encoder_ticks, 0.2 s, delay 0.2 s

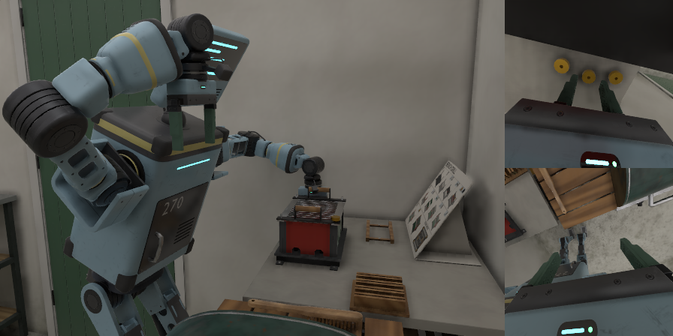R joints 158 54 -88 110 -47 116 -113, 325 -266 442, 0 0 -100, 0 -100 0, 110. L joints 114 97 -107 107 85 -77 -71, 339 558 46, 0 0 -100, -99 -13 0, 41. Torso joints 450. Base. Camera 772 -968 532, -41 90 -18, 91 41 -2
3849,2663,1047,3299,1510,3363,758,110,3347,3146,830,3265,3020,1177,1237,41,450,0,0,2048

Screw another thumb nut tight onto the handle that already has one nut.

3849,2663,1047,3299,1510,3362,758,110,3331,3139,818,3258,3015,1205,1239,41,450,0,0,2048
